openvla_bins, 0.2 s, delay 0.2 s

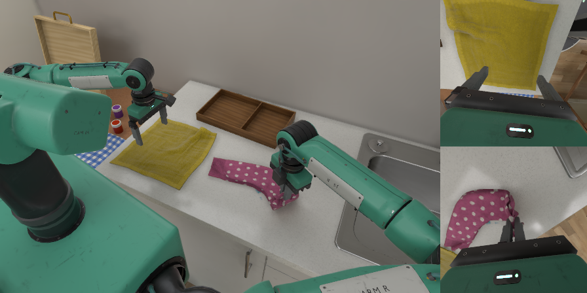R 182 131 824, 3 72 70, 47 61 -64, 6. L -222 -52 968, 2 71 70, -54 60 -59, 110. Base. Camera 757, -3 -71 -71

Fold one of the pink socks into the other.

113 114 149 129 115 114 11 128 128 128 128 128 128 255 128 128 128
